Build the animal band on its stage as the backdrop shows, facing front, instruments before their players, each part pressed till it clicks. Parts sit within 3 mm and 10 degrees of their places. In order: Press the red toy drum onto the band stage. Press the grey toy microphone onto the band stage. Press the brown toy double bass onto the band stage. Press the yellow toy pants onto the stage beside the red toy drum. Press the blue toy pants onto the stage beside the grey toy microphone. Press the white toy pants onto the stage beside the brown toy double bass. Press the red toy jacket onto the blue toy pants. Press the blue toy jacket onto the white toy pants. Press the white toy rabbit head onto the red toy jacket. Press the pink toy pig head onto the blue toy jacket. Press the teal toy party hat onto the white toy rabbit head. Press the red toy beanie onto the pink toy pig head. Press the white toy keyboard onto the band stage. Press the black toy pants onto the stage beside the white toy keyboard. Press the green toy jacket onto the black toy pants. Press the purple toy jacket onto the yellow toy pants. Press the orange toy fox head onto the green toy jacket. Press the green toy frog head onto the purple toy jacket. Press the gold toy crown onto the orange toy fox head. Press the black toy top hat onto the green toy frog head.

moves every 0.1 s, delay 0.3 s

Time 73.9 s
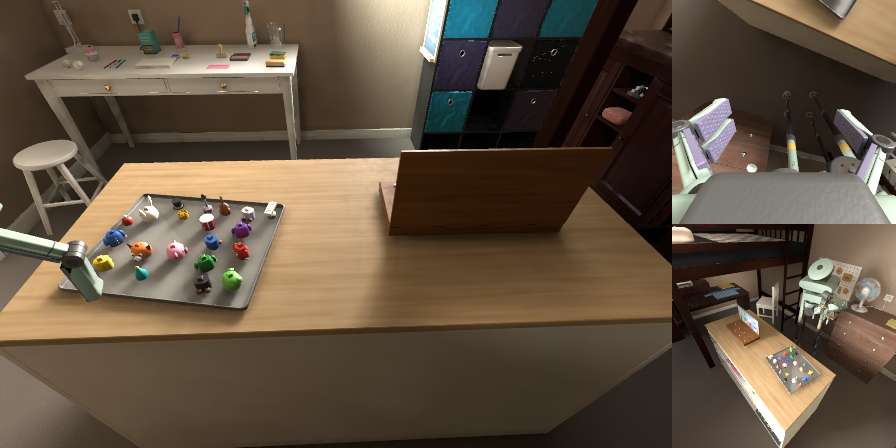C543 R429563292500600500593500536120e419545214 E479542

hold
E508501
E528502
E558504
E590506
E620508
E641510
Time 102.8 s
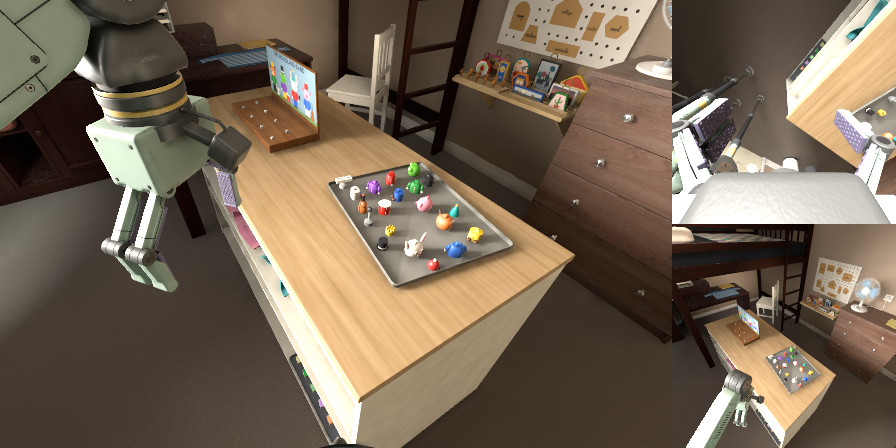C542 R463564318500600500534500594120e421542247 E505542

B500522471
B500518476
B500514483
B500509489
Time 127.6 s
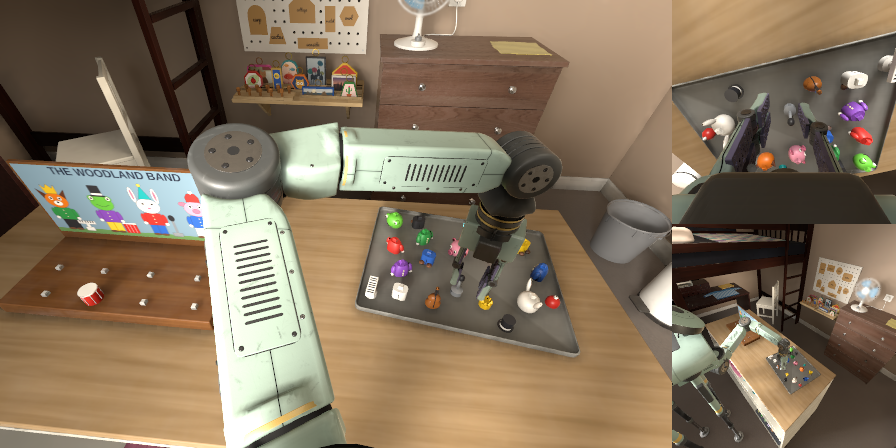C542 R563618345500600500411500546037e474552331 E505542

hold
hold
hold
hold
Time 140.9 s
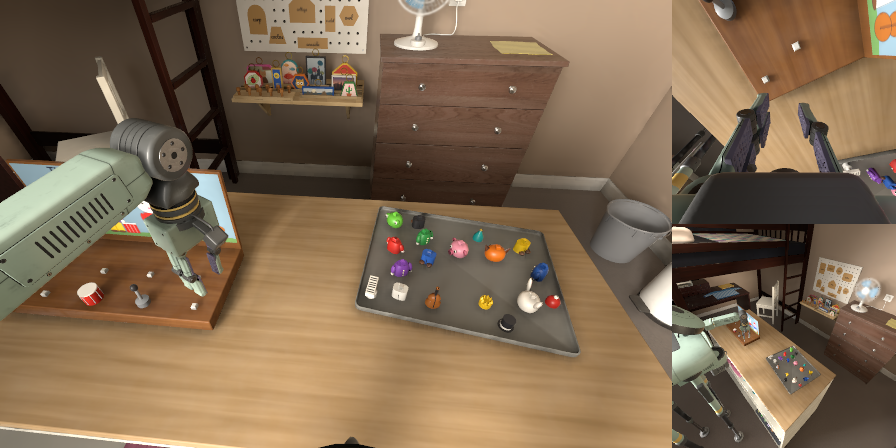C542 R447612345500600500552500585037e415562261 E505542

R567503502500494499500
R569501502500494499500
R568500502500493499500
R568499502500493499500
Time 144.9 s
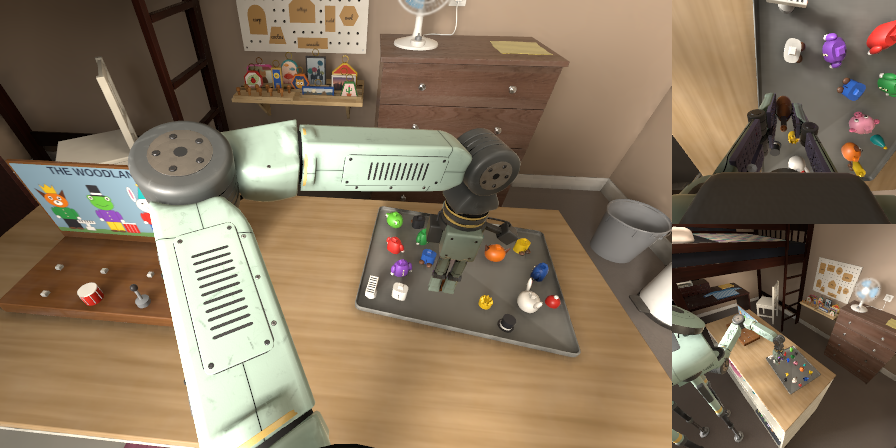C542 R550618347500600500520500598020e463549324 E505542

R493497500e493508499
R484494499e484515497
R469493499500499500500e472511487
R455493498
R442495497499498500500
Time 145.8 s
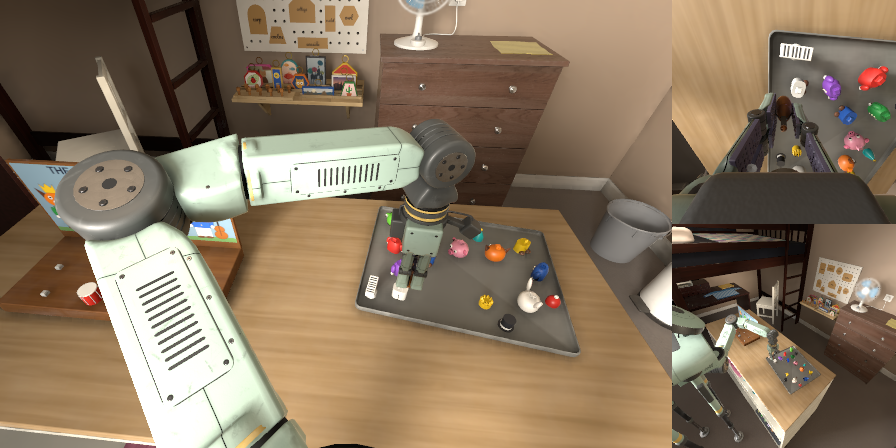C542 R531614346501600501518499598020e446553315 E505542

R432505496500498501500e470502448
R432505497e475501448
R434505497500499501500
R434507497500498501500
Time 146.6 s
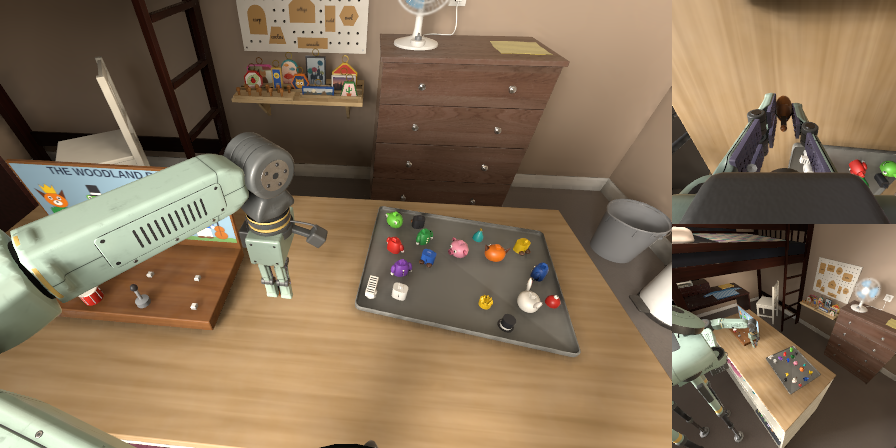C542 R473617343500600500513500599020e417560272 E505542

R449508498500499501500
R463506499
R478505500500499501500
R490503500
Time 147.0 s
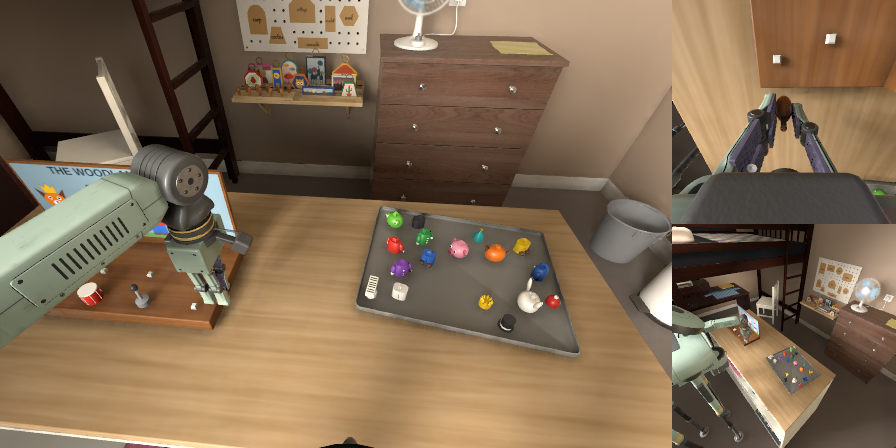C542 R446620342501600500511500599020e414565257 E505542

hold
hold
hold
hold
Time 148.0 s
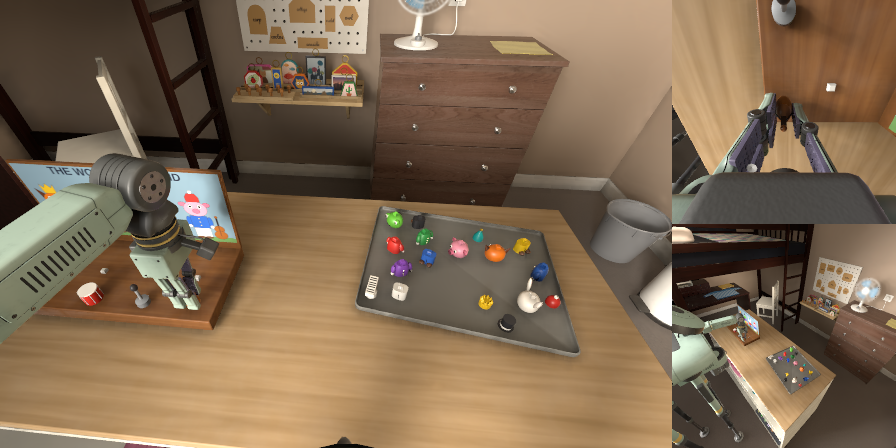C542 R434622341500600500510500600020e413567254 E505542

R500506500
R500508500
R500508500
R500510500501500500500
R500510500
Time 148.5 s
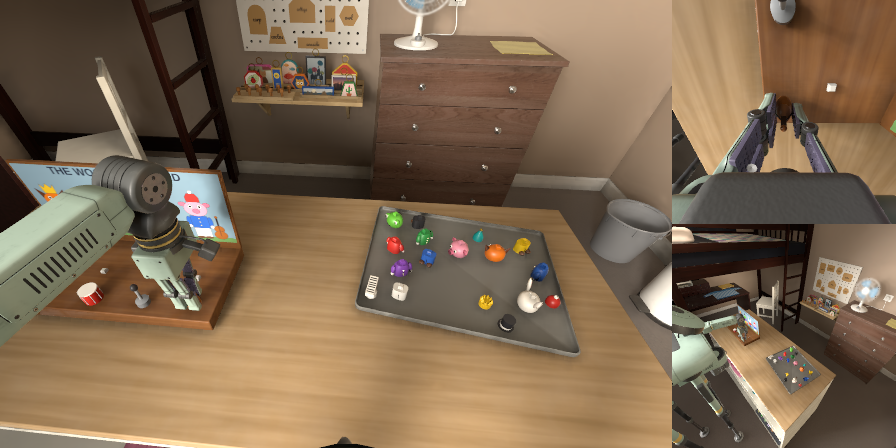C542 R434624342500600500510500600020e413567254 E505542

R500508501
hold
R500503501
R501499501
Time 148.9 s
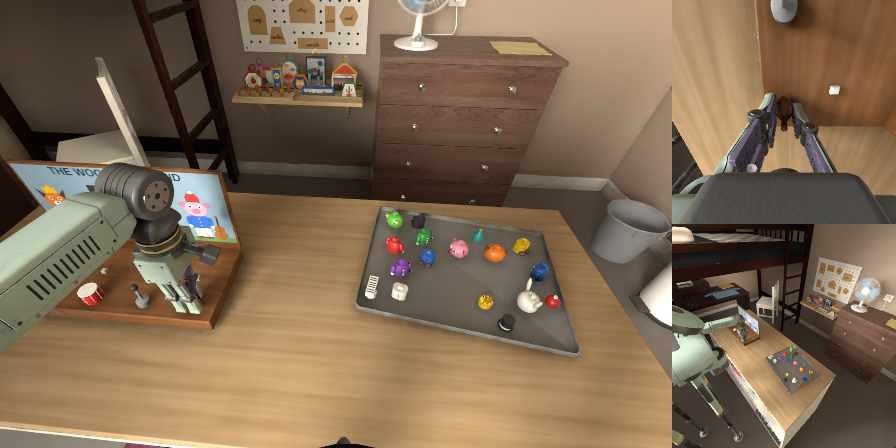C542 R434626342500600501510499600020e413568254 E505542

R501498501
hold
hold
R500500500
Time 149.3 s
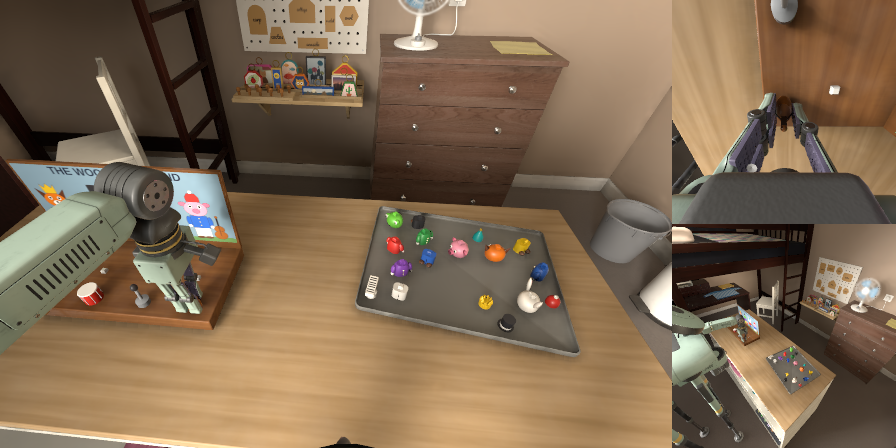C542 R434625341500600500510500600020e413568253 E505542

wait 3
R500500500500500500510
R500500500500500500506
hold
hold
R500493500500500500509
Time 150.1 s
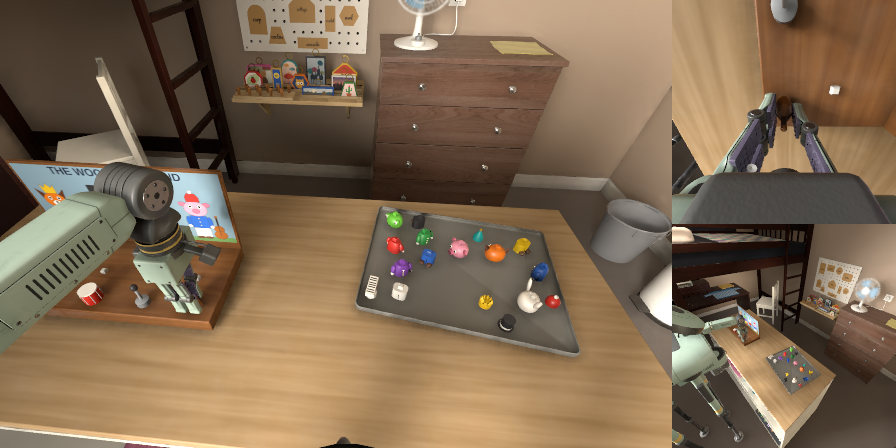C542 R434625341500600500510500600020e413568253 E505542

R501476500
R502463501
R503460502
R509466503500499500504
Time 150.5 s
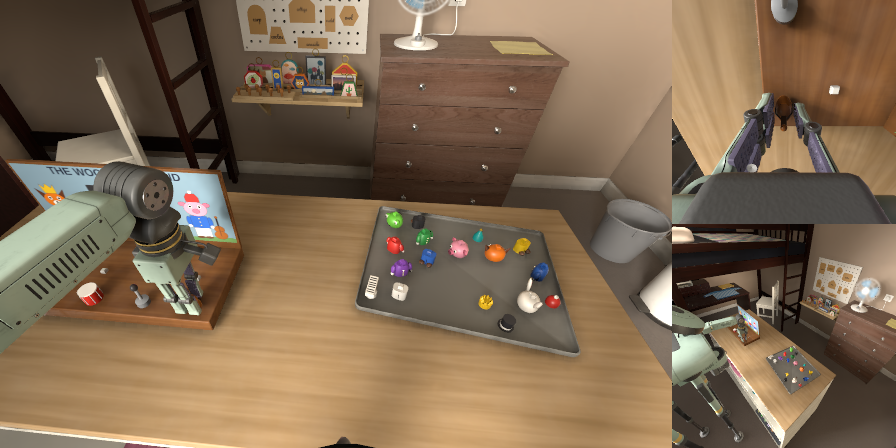C542 R434624341500600500510500600026e413568253 E505542

R522479505500497500500
R536490509500496500500
R550500513499496500500
R559506515500496500500
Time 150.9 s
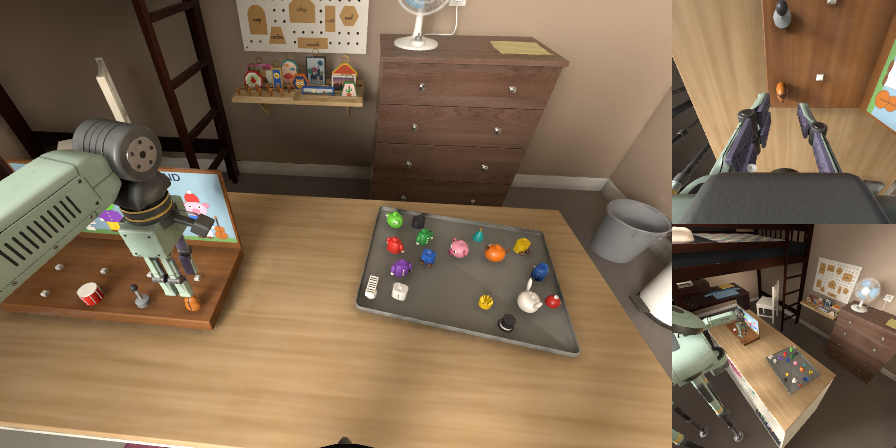C542 R436609342500600500509500600038e415560255 E505542

R564510516500496500500
R566512516500495499500
R564513516500495499500
R566513516500495499500
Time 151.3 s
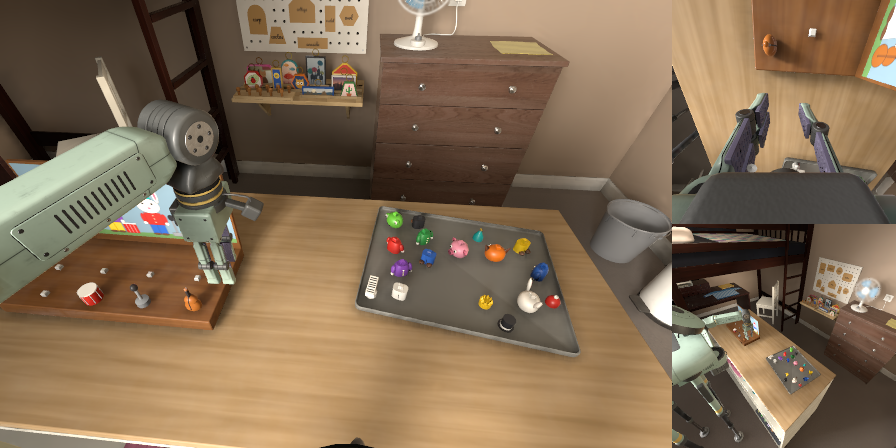C542 R453607346500600500504500600039e417556266 E505542

R566512517500495500500
R564511517501496500500
R566509517501496499500
R565507516501495499500
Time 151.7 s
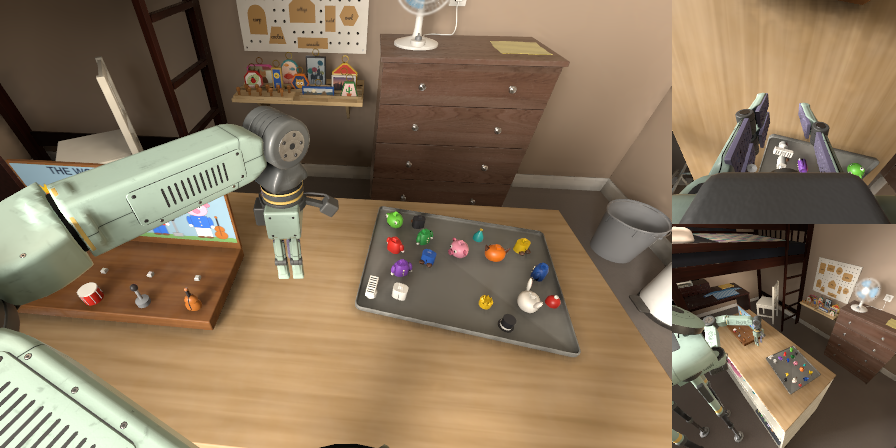C542 R485613354500600499496501600039e425554287 E505542

R564504516500495499500
R567503517500495499500
R565501517501496500500
R565500516501496500500
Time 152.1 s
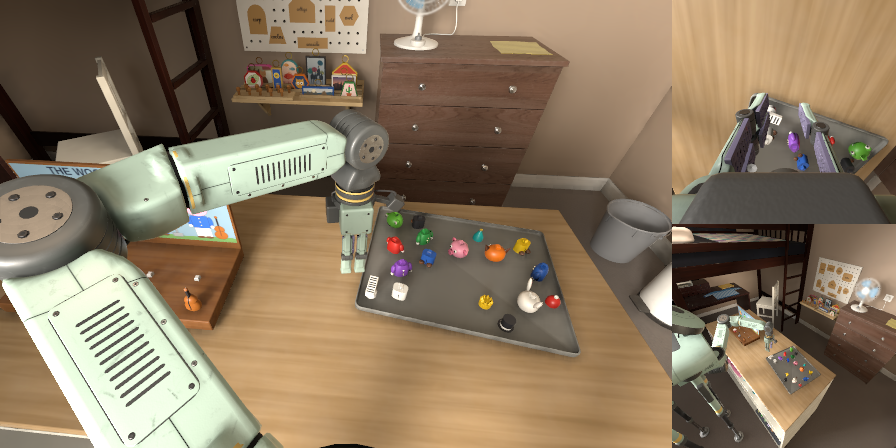C542 R512617361499600500489500599039e439552308 E505542

R565499516501495499500
R564499517501495499500
R565497517501496499500
R566498517500496500500
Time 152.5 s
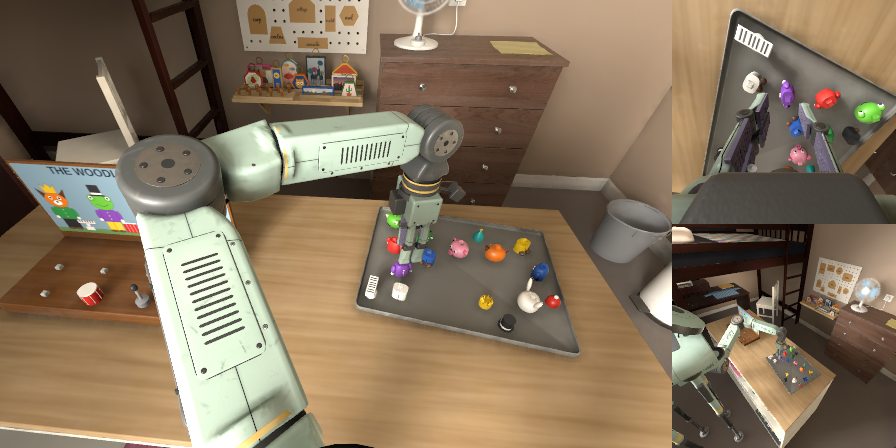C542 R541618368499600500482500598039e462552325 E505542

R563499517501495500500
R564499517501495499500
R565500518501495499500
R563504517501495500500
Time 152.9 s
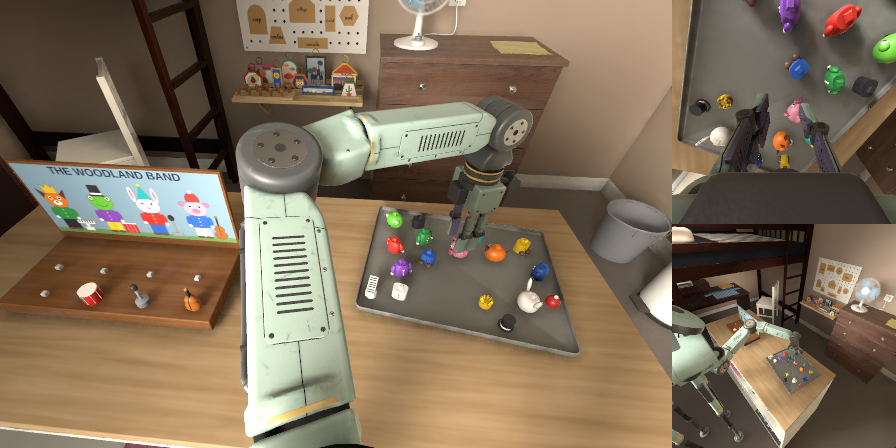C542 R569617374499600499476501597039e488554335 E505542

R556506515501496500500
R546506513501496499500
R528505509
R515504506501498500500
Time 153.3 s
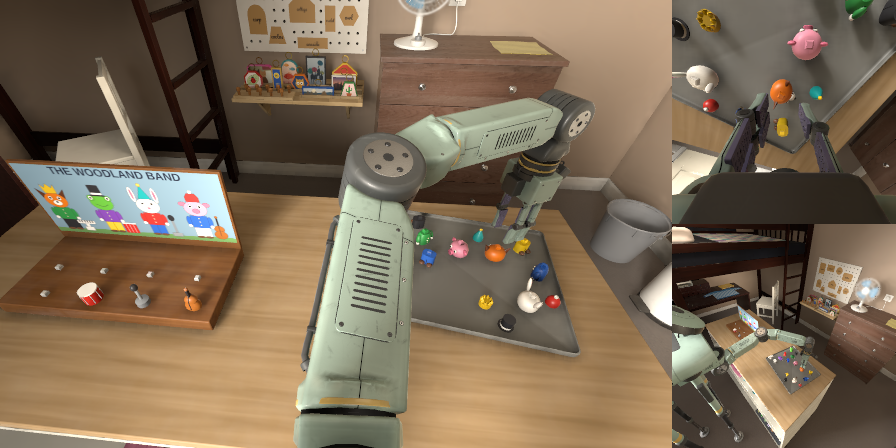C542 R596617381499600499468501595039e519559336 E505542

R505502504501499500500
R501501502
hold
hold
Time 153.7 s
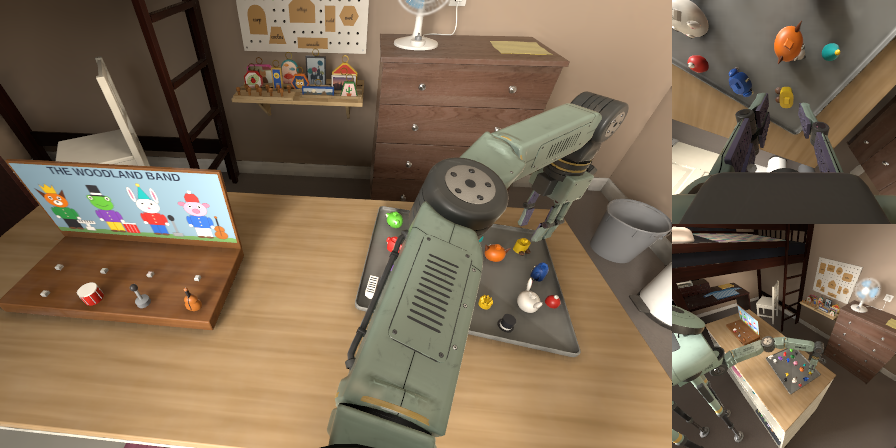C542 R611619384500600499465501594039e539564330 E505542

hold
R500508501500501500500
R500516502500502500500
R499522502
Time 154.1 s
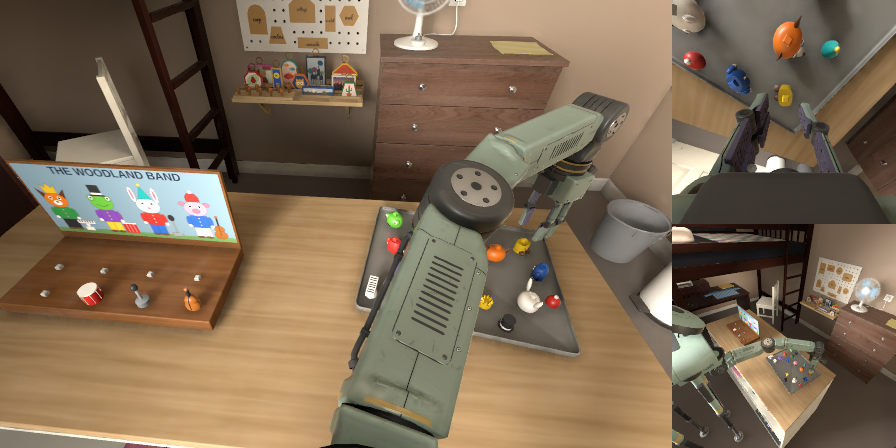C542 R611619385500600500464500593039e540564330 E505542

R499522501
R500519500
R500515500500500500473
R500508500
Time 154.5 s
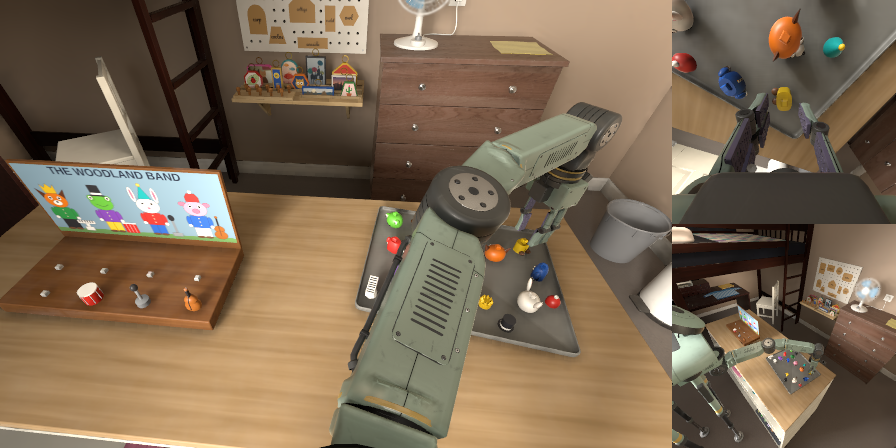C542 R611625385500600500466500594039e540567331 E505542

R500504500
hold
hold
hold
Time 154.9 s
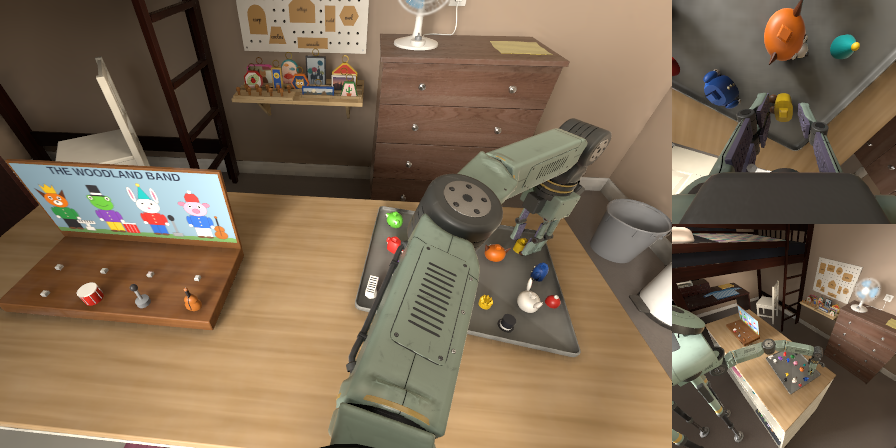C542 R611632385500600500466500594034e539570331 E505542

hold
R500499500
R500496500
R500489500
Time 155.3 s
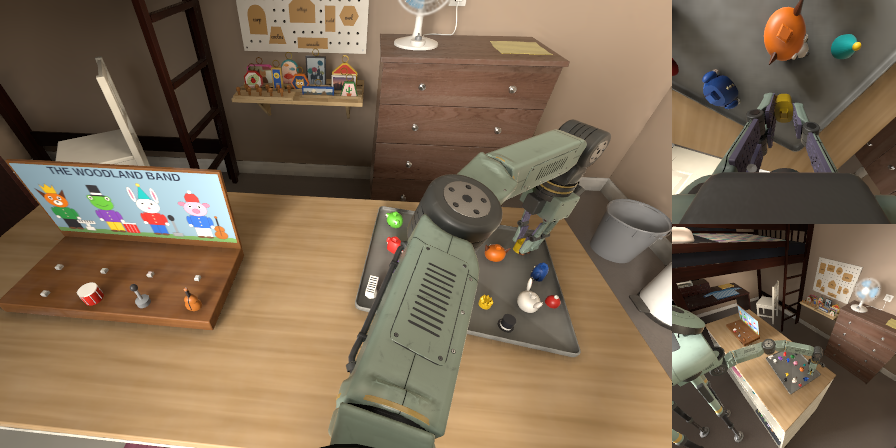C542 R611632385500600500466500594022e539570332 E505542

R500483500
R500477500
R500474500
R500475500
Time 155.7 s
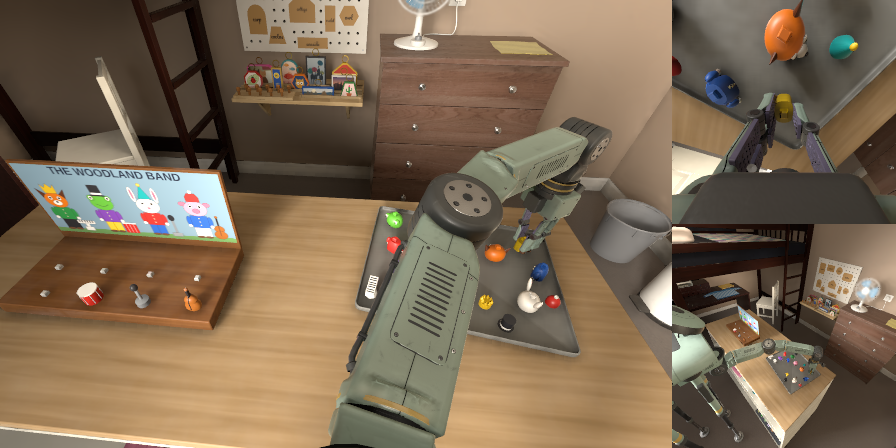C542 R611630385500600500466500594022e539569331 E505542

R500481499
R500490500
hold
hold
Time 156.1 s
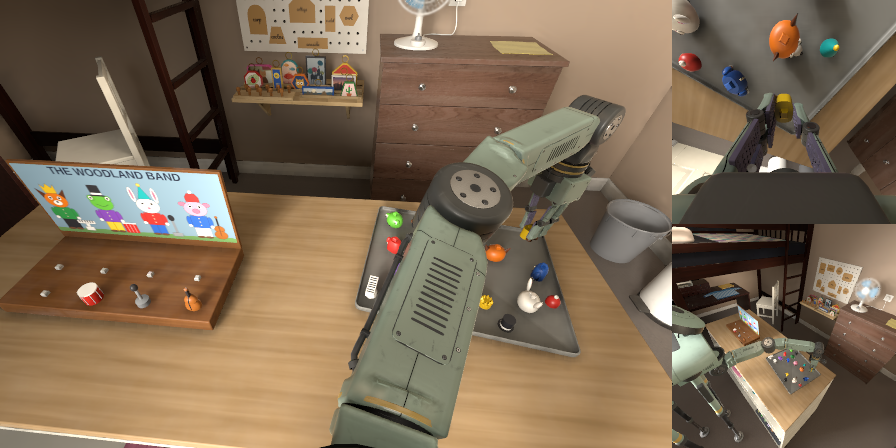C542 R611620385500600500466500594022e540564330 E505542

hold
R500500500
hold
R499500500
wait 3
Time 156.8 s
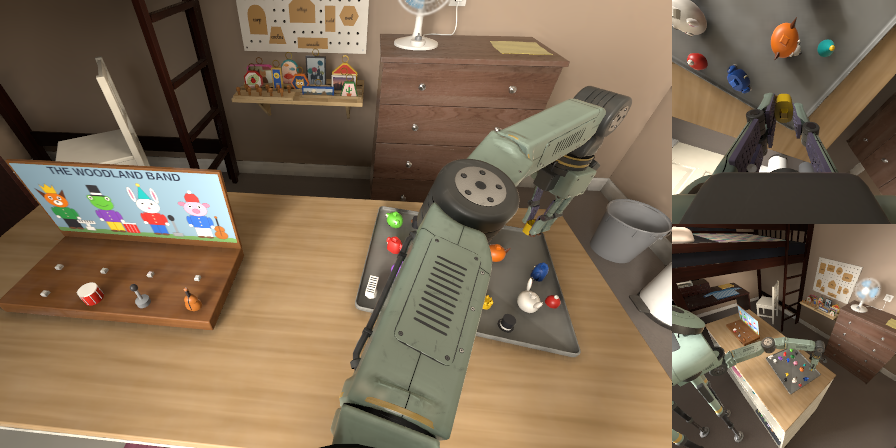C542 R611617385500600500466500594022e541563330 E505542

R494497497500501500500
R484494494
R469492489500502499500
R457492484500503499500
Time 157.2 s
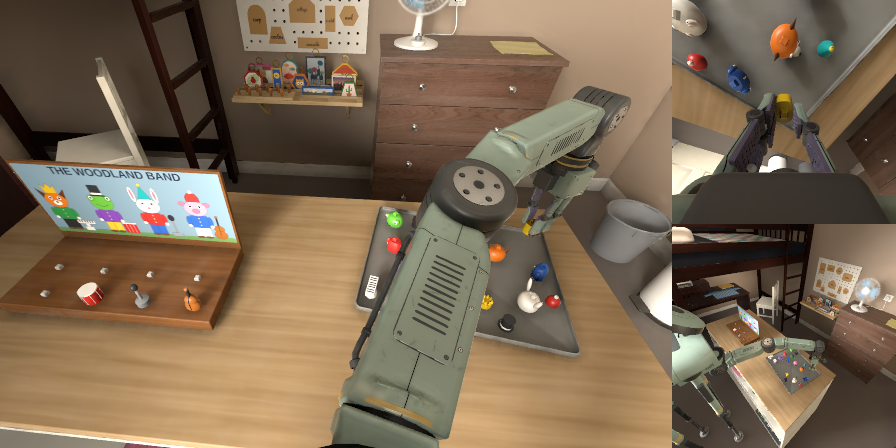C542 R611617385500600500466500594022e540563330 E505542

R445494481499504500500
R438496479498504500500
R433498478499504500500
R434499479499503500500
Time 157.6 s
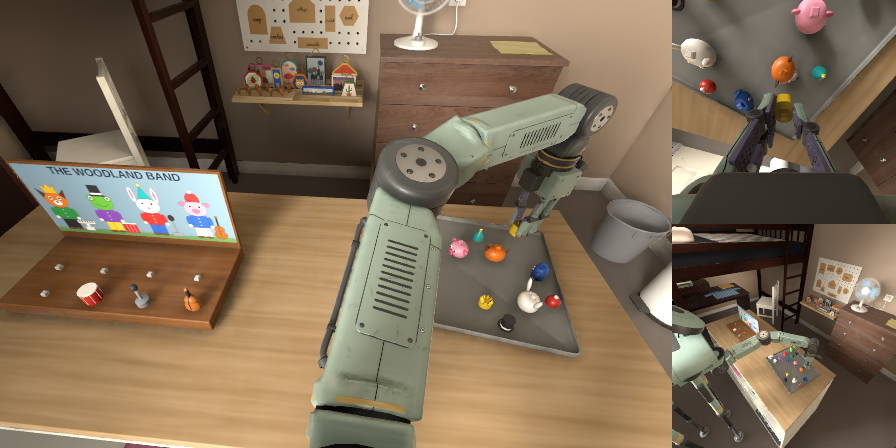C542 R599614381500600501469499595022e520557335 E505542

R434500481498503501500
R434501482498504501500
R434501483499504501500
R434500484499503500500
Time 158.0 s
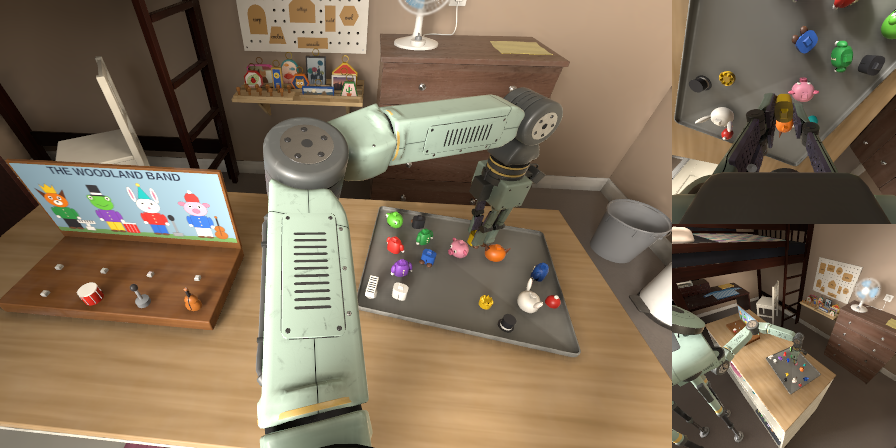C542 R572613372501600502474499597022e489552334 E505542

R433500486499503500500
R432501487499504501500
R433502488499504501500
R431502489499504501500
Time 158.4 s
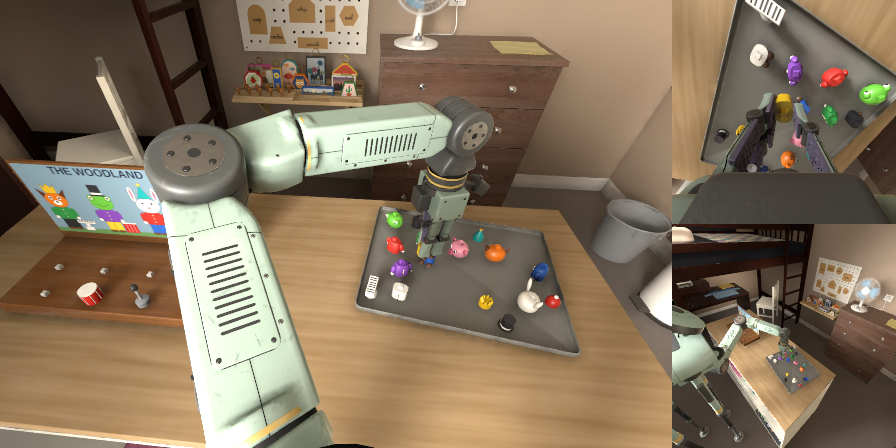C542 R543614365501600501479499598022e462550324 E505542

R431502491499504500500
R430504492500504500500
R431504493500503500500
R432504494500503501500
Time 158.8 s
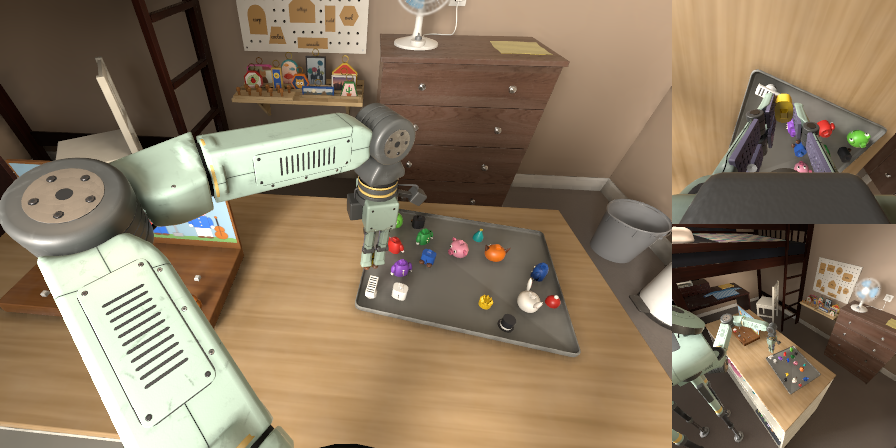C542 R515614359500600500484500599022e440552308 E505542

R431504495499504501500
R431504497499504501500
R432503498500503501500
R431503499500503501500
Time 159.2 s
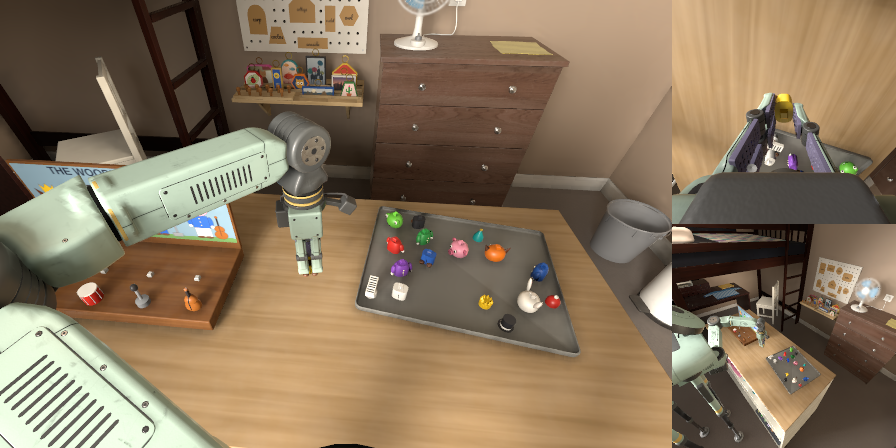C542 R485616356501600501489500599022e425556288 E505542

R431502501500503500500
R432502502500504500500
R432501503500504501500
R432501505500503501500
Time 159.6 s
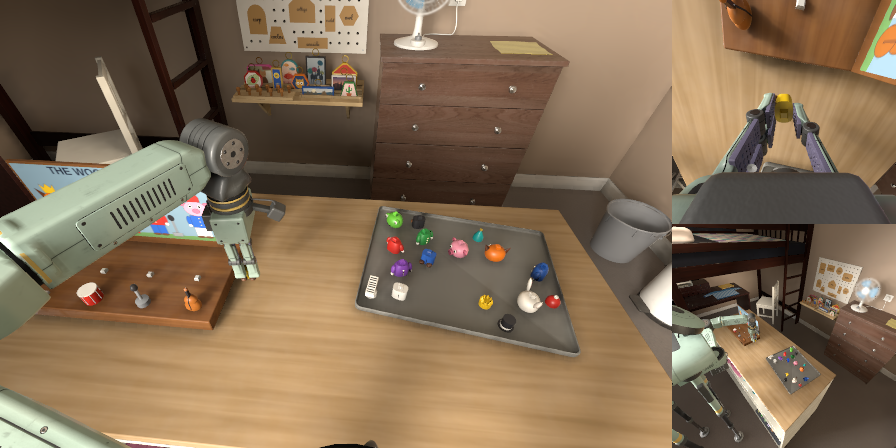C542 R459617355500600500494500600022e418560273 E505542

R432502507501503501500
R433503508501504501500
R432503509500504501500
R434504511500503501500
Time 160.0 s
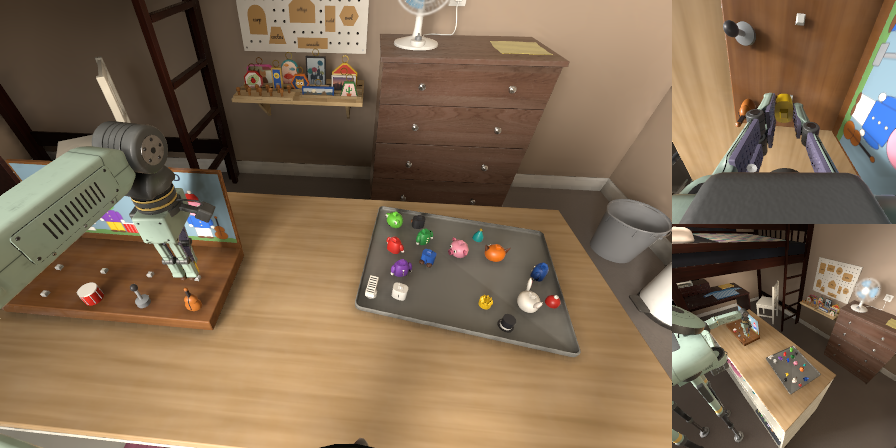C542 R426618356501600499500501600022e415563267 E505542

R440506511501503502500
R449507511501503502500
R462507509500503502500
R478506507
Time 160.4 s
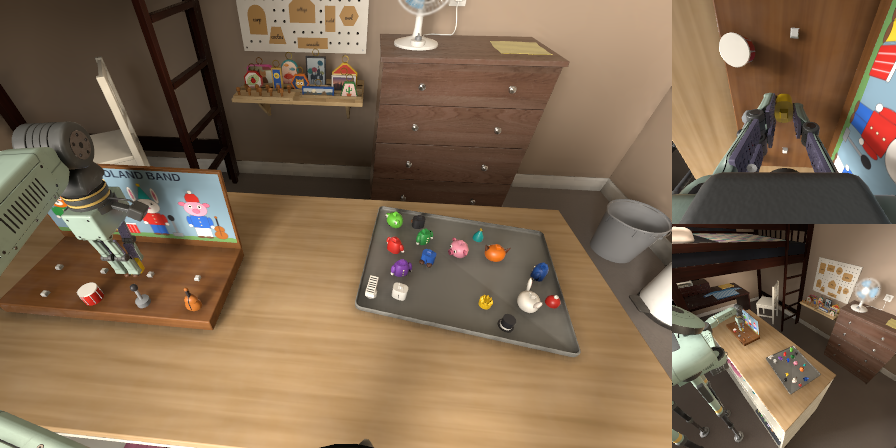C542 R397619360502600499506500600022e416566272 E505542

R491503504
hold
hold
hold
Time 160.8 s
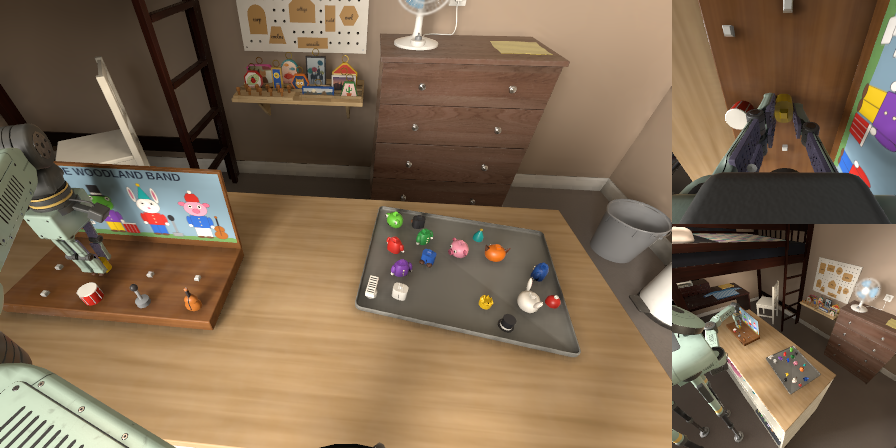C542 R380622363501600499509501600022e419568282 E505542

hold
R504485500
R511471499
R525471495
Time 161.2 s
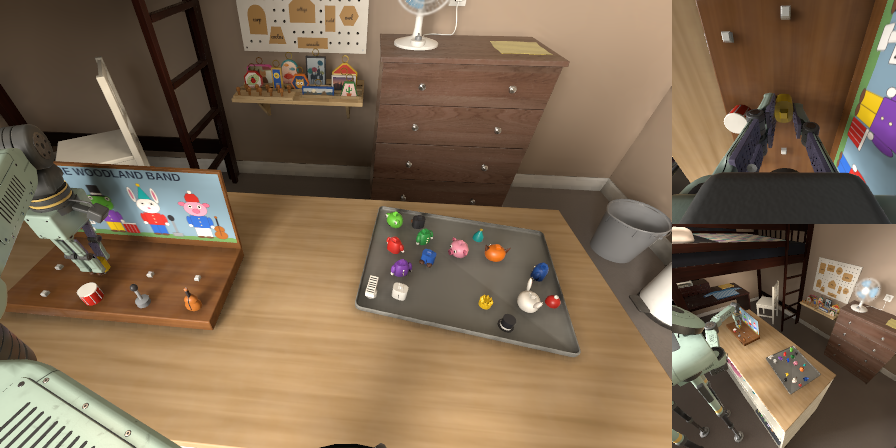C542 R379622363500600500509500600022e419568282 E505542

R538482493
R551492491
R562497490
R566502491500500500500
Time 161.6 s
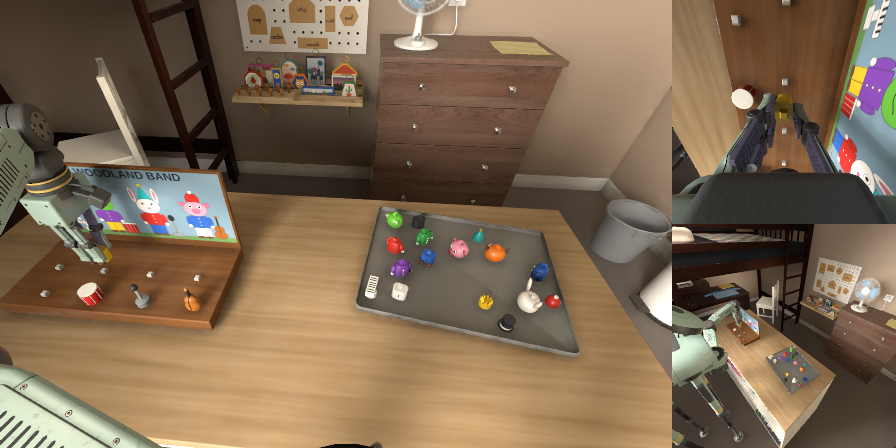C542 R387613362499600500509500600022e419564279 E505542

R569505492
R567507493
R568507494500501500500
R567506496
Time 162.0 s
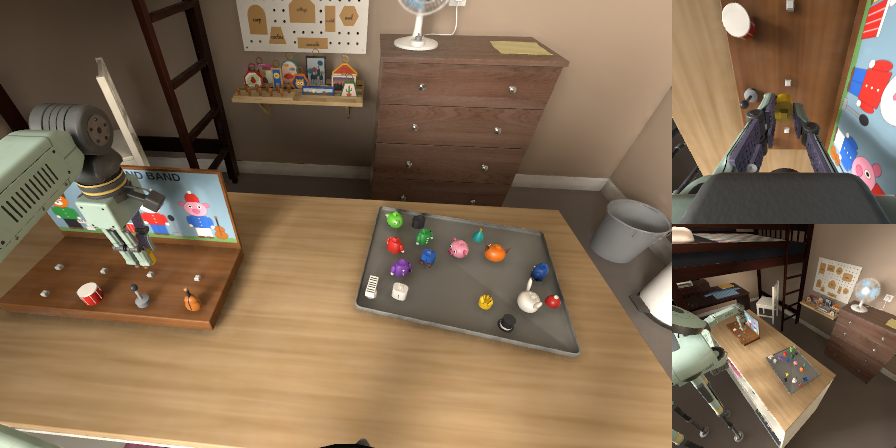C542 R413612358498600501509500600022e416561268 E505542

R569505497500500500500
R569503499
R568500500500500500500
R568498501500500501500
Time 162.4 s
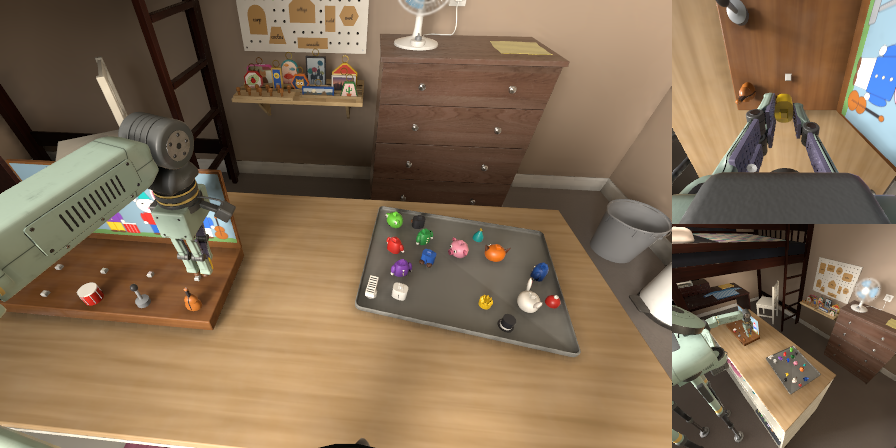C542 R438614356497600501510499599022e417559268 E505542

R569496502
R569495504
R568494505500500500500
R566494506500500501500
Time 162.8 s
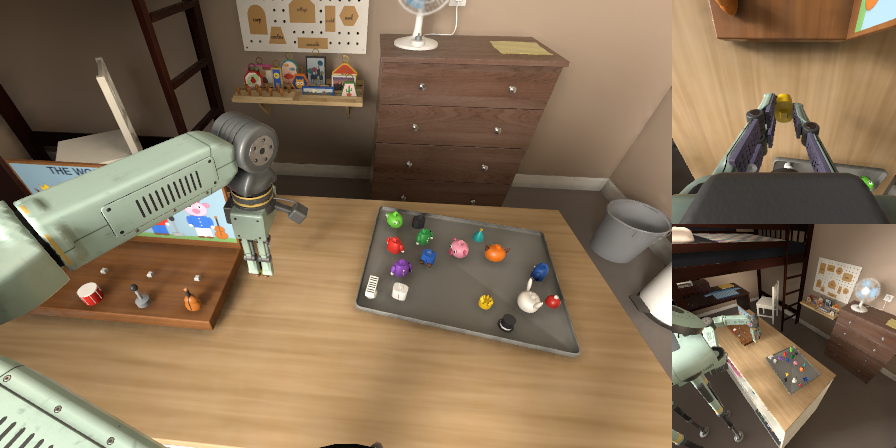C542 R471615355495600501510500600022e421556279 E505542

R567494507500500501500
R566496509
R568497510500500500500
R567499511501500501500
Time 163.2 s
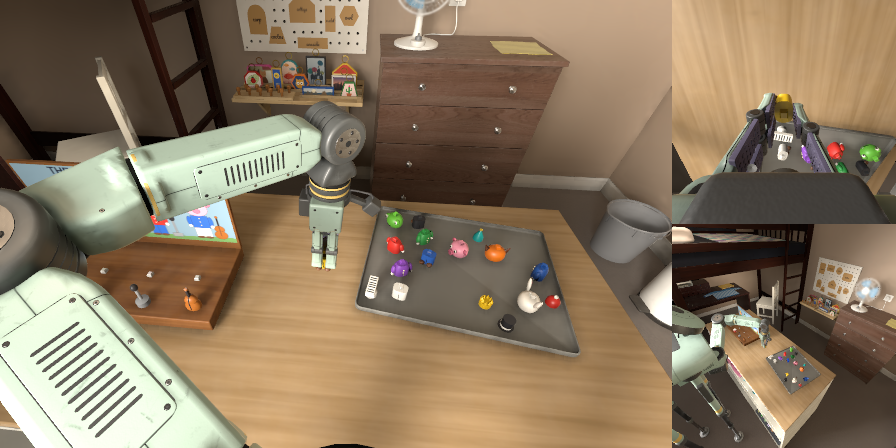C542 R500612357493600501510500600022e432550298 E505542

R566501512501500501500
R564501513
R565501514501500500500
R564500515501500501500
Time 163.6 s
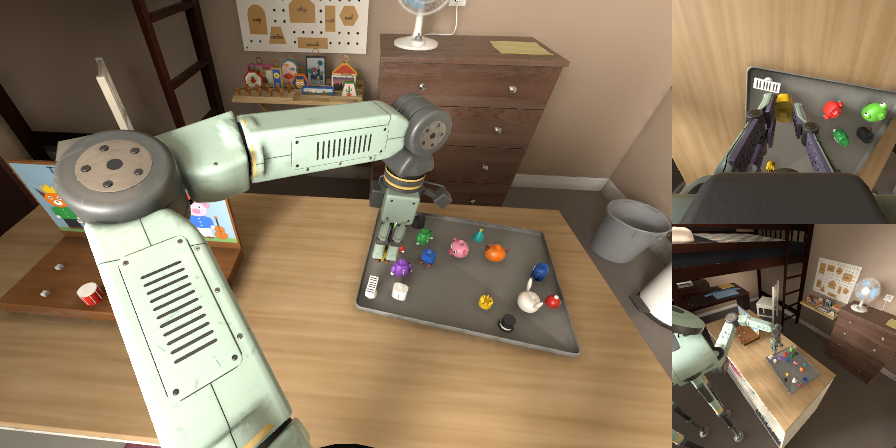C542 R529611362491600501509500600022e451547317 E505542

R564499517
R565497518501501501500
R563496519
R565494520501500501500
